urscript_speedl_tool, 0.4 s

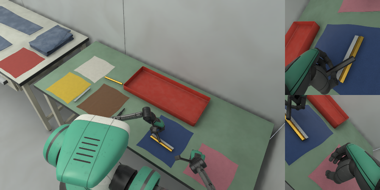R 311 1178 519, 1 100 0, 34 0 94, 27, tips 15 26 125, 21 67 126, 4 68 125, -13 68 121, -28 70 109. L 121 1226 739, -16 98 -9, -93 -18 -31, 3, tips 18 -33 107, 18 -58 109, 6 -45 63, -10 -43 56, -22 -42 51. Base. Camera 1274, 2 76 65, 100 -3 0

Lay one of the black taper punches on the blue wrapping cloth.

speedl(in_tool([0.000, 0.000, 0.000, 0.00, 0.00, 0.00]), a=5) # right
rq_move(186) # right
set_thumb([0.000, 0.000, 0.000]) # right
set_index([0.000, 0.000, 0.000]) # right
set_middle([0.000, 0.000, 0.000]) # right
set_ring([0.000, 0.000, 0.000]) # right
set_little([0.000, 0.000, 0.000]) # right
speedl(in_tool([0.063, -0.052, 0.010, -0.16, 0.15, -0.57]), a=5) # left
rq_move(255) # left
set_thumb([0.000, 0.000, 0.000]) # left
set_index([0.000, 0.000, 0.000]) # left
set_middle([0.000, 0.000, 0.000]) # left
set_ring([0.000, 0.000, 0.000]) # left
set_little([0.000, 0.000, 0.000]) # left
set_base([0.000, 0.000, 0.000])
